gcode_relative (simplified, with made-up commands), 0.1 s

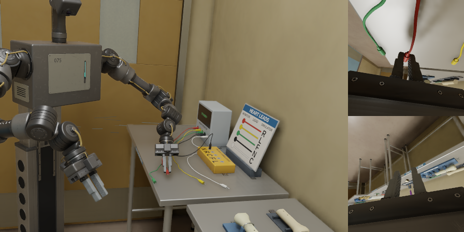R 682 -280 173, 62 18 -76, -28 96 0, 24. L 522 253 40, 46 -42 -78, 72 69 6, 11. Base. Camera 1401 -897 688, -58 77 -26, 78 62 9

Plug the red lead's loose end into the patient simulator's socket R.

T2 G91 G1 X-4.3 Y9.4 Z13.5 A2.3 B-2.4 C-1.8 S0.0
